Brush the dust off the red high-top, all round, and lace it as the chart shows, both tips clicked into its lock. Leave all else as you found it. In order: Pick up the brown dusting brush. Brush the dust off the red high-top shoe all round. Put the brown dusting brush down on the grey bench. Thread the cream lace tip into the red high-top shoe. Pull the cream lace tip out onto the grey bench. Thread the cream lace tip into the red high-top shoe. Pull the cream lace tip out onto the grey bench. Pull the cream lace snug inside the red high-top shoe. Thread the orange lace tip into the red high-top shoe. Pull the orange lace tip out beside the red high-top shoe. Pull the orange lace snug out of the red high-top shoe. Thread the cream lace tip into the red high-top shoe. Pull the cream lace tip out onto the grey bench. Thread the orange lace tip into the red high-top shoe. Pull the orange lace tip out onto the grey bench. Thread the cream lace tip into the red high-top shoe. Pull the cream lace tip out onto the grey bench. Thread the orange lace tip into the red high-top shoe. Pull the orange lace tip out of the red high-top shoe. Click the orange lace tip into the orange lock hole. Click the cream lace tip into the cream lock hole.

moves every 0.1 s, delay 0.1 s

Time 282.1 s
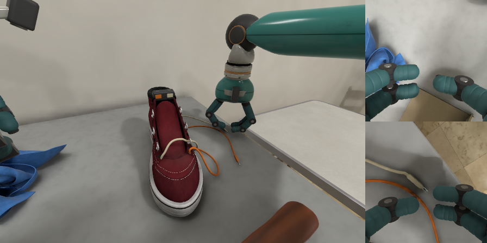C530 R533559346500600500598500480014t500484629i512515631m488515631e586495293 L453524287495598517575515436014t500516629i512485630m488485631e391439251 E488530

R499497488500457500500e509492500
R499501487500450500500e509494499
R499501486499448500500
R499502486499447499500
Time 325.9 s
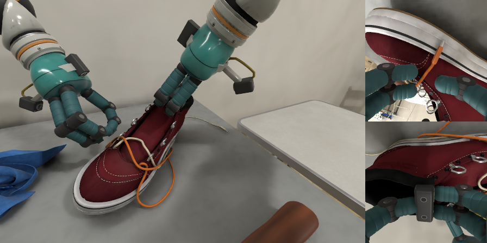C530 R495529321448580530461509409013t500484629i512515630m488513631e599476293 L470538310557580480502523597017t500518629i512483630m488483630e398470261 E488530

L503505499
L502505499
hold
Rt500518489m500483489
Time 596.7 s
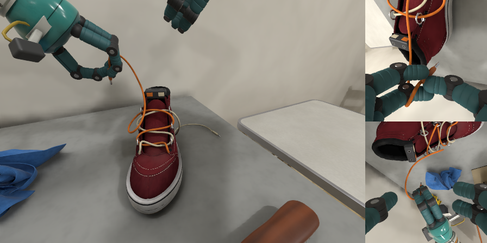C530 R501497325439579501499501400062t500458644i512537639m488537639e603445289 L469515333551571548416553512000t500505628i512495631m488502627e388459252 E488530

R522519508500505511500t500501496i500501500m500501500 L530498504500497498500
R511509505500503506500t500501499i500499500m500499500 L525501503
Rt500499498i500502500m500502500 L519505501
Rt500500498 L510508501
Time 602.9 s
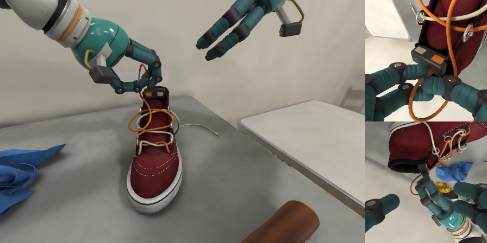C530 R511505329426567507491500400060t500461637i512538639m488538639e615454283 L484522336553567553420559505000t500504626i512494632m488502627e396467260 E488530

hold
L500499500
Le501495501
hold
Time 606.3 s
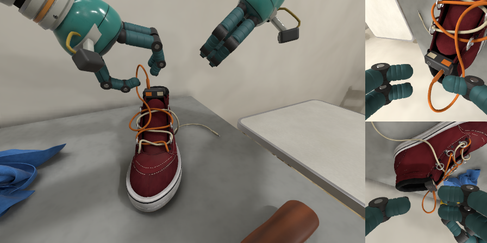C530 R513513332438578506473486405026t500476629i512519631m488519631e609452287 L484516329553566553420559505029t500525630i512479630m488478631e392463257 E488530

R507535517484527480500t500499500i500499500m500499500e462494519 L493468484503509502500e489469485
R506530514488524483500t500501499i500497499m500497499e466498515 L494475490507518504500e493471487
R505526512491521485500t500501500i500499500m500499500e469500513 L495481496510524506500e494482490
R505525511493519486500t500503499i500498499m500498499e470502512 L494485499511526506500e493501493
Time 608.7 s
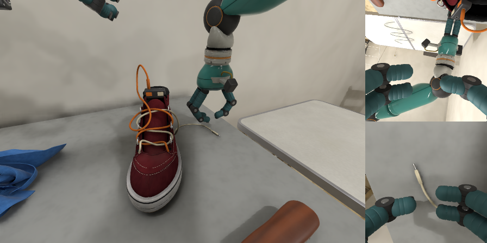C530 R521552347500600500405500470020t500481630i512518631m488518631e570459302 L478492321581556517471513595028t500523630i512478630m488478631e389479252 E488530

hold
L500500500e498495500
Le495484499
Le494475498
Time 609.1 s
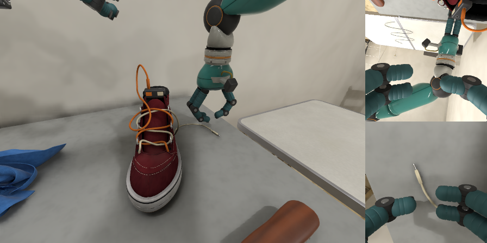C530 R521552347500600500405500470020t500481630i512518631m488518631e570459302 L478491321581556516471514595028t500523630i512478630m488478631e389478252 E488530

Le495471497
Le497472497
Le498473498
L500501500e499474499
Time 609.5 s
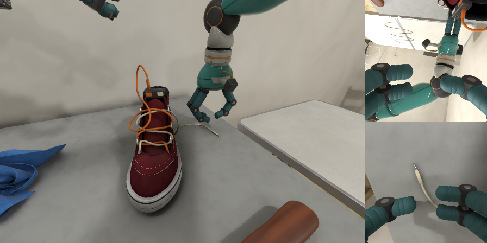C530 R521552347500600500405500470020t500481630i512518631m488518631e570459302 L478492321581556517471513595028t500523630i512478630m488478631e387467251 E488530

Le500475499
Le502476499
Le503476499
Le503481500
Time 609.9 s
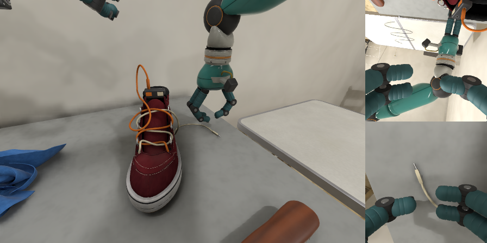C530 R521552347500600500405500470020t500481630i512518631m488518631e570459302 L478492321581556517471513595028t500523630i512478630m488478631e387456251 E488530

hold
hold
hold
hold
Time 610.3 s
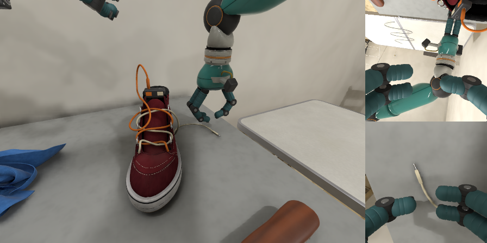C530 R521552347500600500405500470020t500481630i512518631m488518631e571459302 L478491321581556517471513595028t500523630i512478630m488478631e387451251 E488530

hold
R502507500500501500500
R503514500500502500500
R504517500499503500500
R504515501500503500500
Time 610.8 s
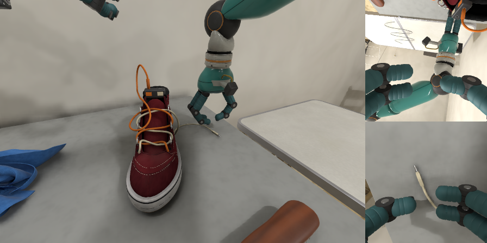C530 R521554347500600500404500471020t500481630i512518631m488518631e571460302 L478491321581556517471513595028t500523630i512478630m488478631e387451251 E488530

R502510501
hold
hold
R500500499
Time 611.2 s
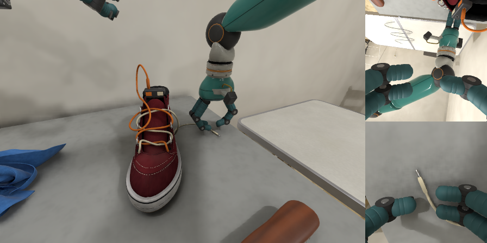C530 R522559347500600500404500473020t500481630i512518631m488518631e570463303 L478491321581556517471513595028t500523630i512478630m488478631e387451251 E488530

hold
hold
R500503500
R500506500
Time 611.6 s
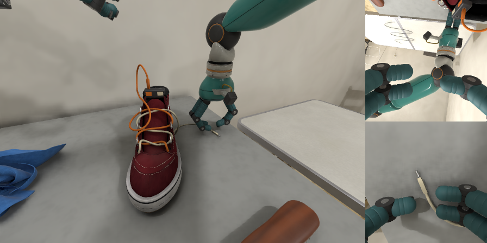C530 R522559347500600500404500474020t500481630i512518631m488518631e570463303 L478491321581556517471513595028t500523630i512478630m488478631e387451251 E488530

R500508500
R500506501
R500504501
hold
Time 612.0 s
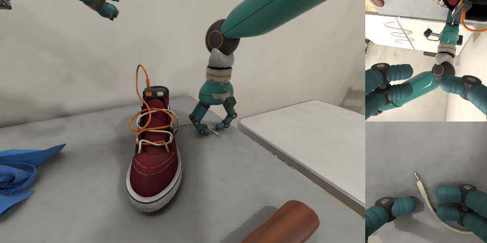C530 R522562347500600500404500473020t500481630i512518631m488518631e570465303 L478491321581556517471513595028t500523630i512478630m488478631e387451251 E488530

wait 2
R500501499
R500503500
R501506500
R500506500
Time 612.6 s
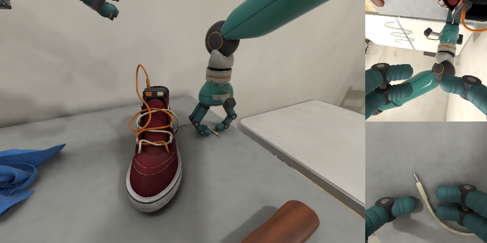C530 R523562347500600500404500473020t500481630i512518631m488518631e570466303 L478491321581556517471513595028t500523630i512478630m488478631e387451251 E488530

R500500500
hold
hold
hold
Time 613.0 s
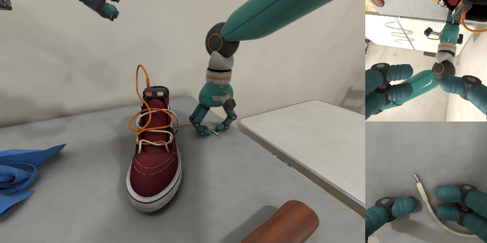C530 R523563347500600500404500473020t500481629i512518630m488518630e570466303 L478492321581556517471513595028t500523630i512478630m488478631e387451251 E488530

hold
hold
Rt500503500i500497500m500497500
Rt500505500i500495500m500495500
R500501499m500495500
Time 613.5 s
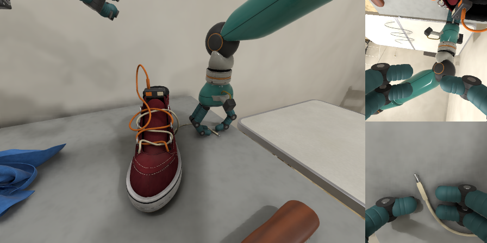C530 R523563347500600500404500473017t500482629i512517631m488517631e570466303 L478491321581556517471513595028t500523630i512478630m488478631e387451251 E488530

Rt500504500i500495500m500495500
Rt500503500i500495500m500495500
R501502500t500503500i500495500m500495500
Rt500503500i500495500m500495500
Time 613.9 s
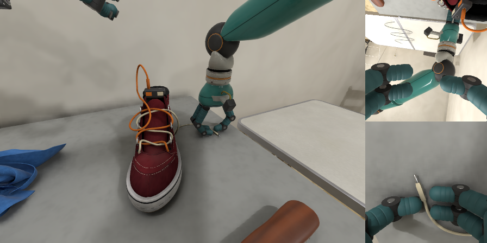C530 R522563347500600500404500473006t500487629i512511630m488511630e570466303 L478491321581556517471513595028t500523630i512478630m488478631e387451251 E488530

R500501500t500503500i500495500m500495500
Rt500504500i500495500m500495500
Rt500499500i500498500m500495500
Ri500501500m500495500
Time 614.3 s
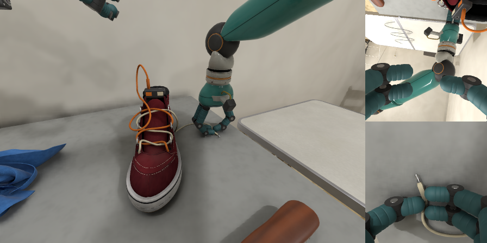C530 R523563347500600500404500473000t500490630i512507631m488505631e570466303 L478492321581556517471513595028t500523630i512478630m488478631e387451251 E488530

R500501500t500501500i500499500m500500499
Rt500503499i500498499m500500499
Rt500504498i500497499m500500499
Rt500504498
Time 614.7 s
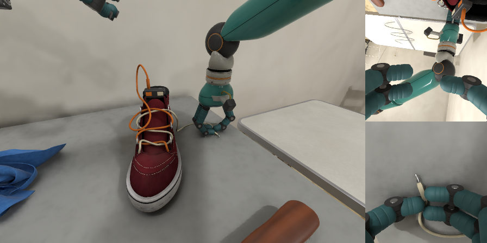C530 R523563347500600500404500473000t500490629i512506630m488504630e570466303 L478491321581556517471513595028t500523630i512478630m488478631e387451251 E488530

Ri500496498m500498499
Rt500505498
Rm500498499
R500501500
hold
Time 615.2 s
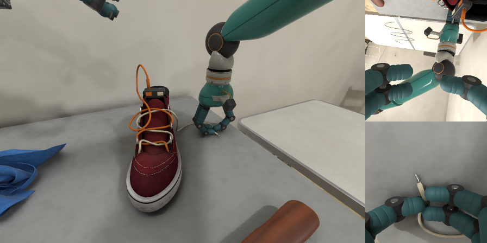C530 R523563347500600500404500473000t500490630i512507631m488503630e570466303 L478491321581556517471513595028t500523630i512478630m488478631e387451251 E488530

hold
R500496500
R500489500
R500479500
R500472499500499500500
R501462496502496502500
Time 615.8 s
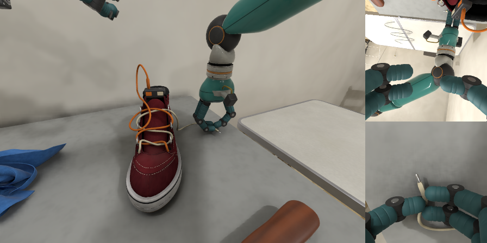C530 R523558347500600500404500474000t500491630i512507631m488503630e571463302 L478491321581556517471513595028t500523630i512478630m488478631e387451251 E488530

R504455492504492503500e525464493
R506448489506490504500e530459489
R506445486507488505500e533462485
R506444486508487505500e534466481
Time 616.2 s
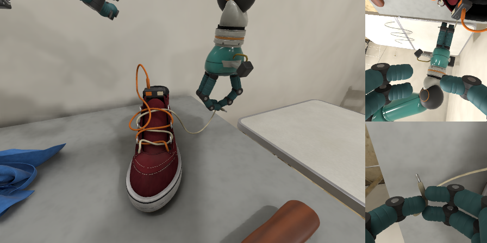C530 R524539344495600506407498464000t500491630i512507631m488503630e581449300 L478491321581556517471513595028t500523630i512478630m488478631e387451251 E488530

R506444486508487505500e533469479
R506445487507488505500e531473478
R507445486508488504500e530476477
R506443486509487503500e529479475
